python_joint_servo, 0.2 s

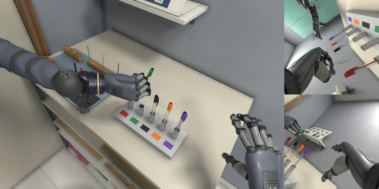R joints 11 61 -39 94 26 38 29, 542 -253 180, 68 60 -42, 32 28 91, 96, tips 15 -12 123, 21 106 124, 4 106 125, -13 107 122, -28 104 102. L joints 49 43 -84 115 -38 -32 10, 551 29 197, 99 -7 -13, 7 100 -1, 0, tips 18 -40 106, 20 -51 108, 7 -44 64, -10 -42 57, -22 -41 52. Torso joints 816. Base. Camera 214 -182 553, 58 38 -72, 61 -79 8
right.servo_j([0.188, 1.057, -0.677, 1.634, 0.455, 0.662, 0.514])
right.gripper.move(0.096)
right.move_thumb(0.015, -0.012, 0.123)
right.move_index(0.021, 0.106, 0.124)
right.move_middle(0.004, 0.106, 0.125)
right.move_ring(-0.013, 0.107, 0.122)
right.move_little(-0.028, 0.104, 0.102)
left.servo_j([0.853, 0.745, -1.473, 2.008, -0.663, -0.560, 0.171])
left.gripper.move(0.000)
left.move_thumb(0.018, -0.040, 0.106)
left.move_index(0.020, -0.051, 0.108)
left.move_middle(0.007, -0.044, 0.064)
left.move_ring(-0.010, -0.042, 0.057)
left.move_little(-0.022, -0.041, 0.052)
torso.move(0.816)
base.move(0.000, 0.000, 0.000)

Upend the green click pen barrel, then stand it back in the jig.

right.servo_j([0.188, 1.057, -0.677, 1.633, 0.455, 0.663, 0.515])
left.servo_j([0.768, 0.742, -1.422, 1.932, -0.797, -0.430, 0.255])
left.move_thumb(0.018, -0.043, 0.105)
left.move_index(0.020, -0.047, 0.106)
left.move_middle(0.007, -0.045, 0.064)
left.move_ring(-0.010, -0.042, 0.058)
left.move_little(-0.021, -0.041, 0.053)
